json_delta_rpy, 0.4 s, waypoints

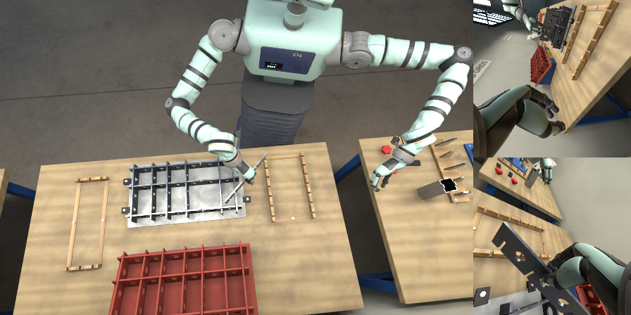R 512 -77 155, 0 1 -100, 51 86 1, 0, tips 13 33 104, 18 46 105, 3 46 105. L 479 386 177, 54 20 -82, -47 88 -10, 17, tips 12 -24 105, 18 -54 106, 3 -54 105. Base. Camera 791 -71 1069, -36 -5 -93, -16 99 0

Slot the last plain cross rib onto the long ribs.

{"right": {"position": {"x": 18.8, "y": -94.3, "z": 0.8}, "rotation": {"roll": -0.5, "pitch": 0.3, "yaw": 25.2}, "thumb": {"thumb_x": 1.0, "thumb_y": 13.8, "thumb_z": -5.4}, "index": {"index_x": -0.9, "index_y": -9.5, "index_z": -3.8}, "middle": {"middle_x": 0.6, "middle_y": -5.2, "middle_z": -2.7}}, "left": {"position": {"x": -0.4, "y": 0.2, "z": 0.2}, "grip": 0.22, "thumb": {"thumb_x": 0.1, "thumb_y": 0.2, "thumb_z": 0.0}, "index": {"index_x": -0.1, "index_y": -0.6, "index_z": 0.0}, "middle": {"middle_x": 0.0, "middle_y": -0.1, "middle_z": 0.0}}, "base": {"forward": 0.0, "left": 0.1, "turn_left": 0.0}}
